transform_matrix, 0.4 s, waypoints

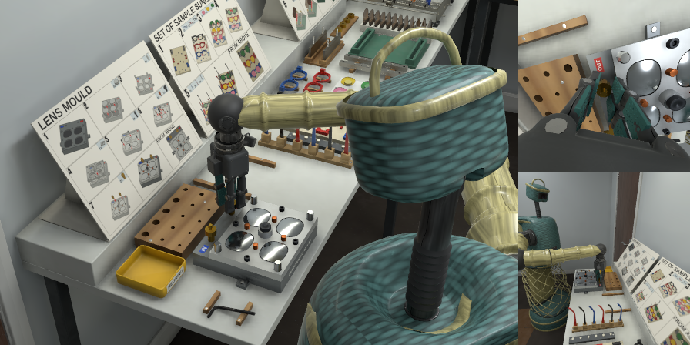R 791 -75 80, 0 0 -100, -99 -11 0, 23. Base. Camera -404 477 1115, 72 -37 -59, -47 -88 -1
matrix: 0.108 -0.994 0.000 0.791 -0.994 -0.108 0.000 -0.075 0.000 0.000 -1.000 0.080; gripper: 0.023
base: 0.000 0.000 0.000

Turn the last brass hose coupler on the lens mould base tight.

matrix: 0.113 -0.994 -0.001 0.792 -0.994 -0.113 0.001 -0.075 -0.001 0.001 -1.000 0.079; gripper: 0.034
base: 0.000 0.000 0.001
